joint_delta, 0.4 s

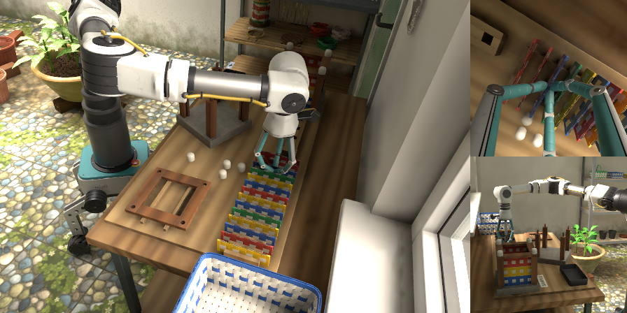R joints -30 99 34 74 -78 84 -70, 512 -603 826, 3 5 -100, -51 -86 -6, 2, tips 0 -9 199, 6 4 198, -4 4 199. Torso joints 214. Base. Camera 247 -1252 1481, 17 73 -67, 98 -19 5

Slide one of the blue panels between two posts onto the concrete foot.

R518501504499496522502504t500514494i487491494m515489493 B500500500
